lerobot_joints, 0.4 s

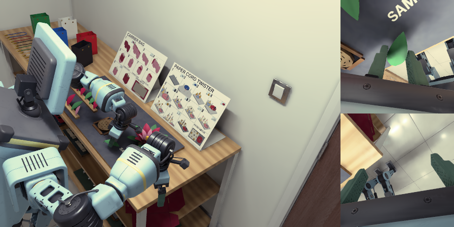R joints 30 116 19 103 118 -97 40, 420 -471 207, 0 0 -100, -35 -94 0, 110. L joints 145 -7 -108 74 -57 95 -157, 456 -44 67, -21 27 -94, -78 -62 0, 32. Torso joints 281. Base. Camera 11 -1015 1062, 49 62 -61, 82 -57 9
{"right_j1.pos": 30.4, "right_j2.pos": 115.5, "right_j3.pos": 18.8, "right_j4.pos": 102.8, "right_j5.pos": 118.0, "right_j6.pos": -96.7, "right_j7.pos": 40.0, "right_grip.pos": 100, "left_j1.pos": 144.8, "left_j2.pos": -6.6, "left_j3.pos": -107.9, "left_j4.pos": 74.3, "left_j5.pos": -57.1, "left_j6.pos": 95.5, "left_j7.pos": -156.9, "left_grip.pos": 29, "t1.pos": 280.8, "forward.pos": 0.0, "left.pos": 0.0, "turn_left.pos": 0.0}

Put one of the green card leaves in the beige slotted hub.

{"right_j1.pos": 30.4, "right_j2.pos": 115.6, "right_j3.pos": 18.9, "right_j4.pos": 102.8, "right_j5.pos": 118.0, "right_j6.pos": -96.7, "right_j7.pos": 40.1, "right_grip.pos": 100, "left_j1.pos": 147.3, "left_j2.pos": -1.9, "left_j3.pos": -108.5, "left_j4.pos": 78.3, "left_j5.pos": -56.7, "left_j6.pos": 91.8, "left_j7.pos": -155.5, "left_grip.pos": 29, "t1.pos": 280.6, "forward.pos": -0.1, "left.pos": 0.2, "turn_left.pos": 0.0}
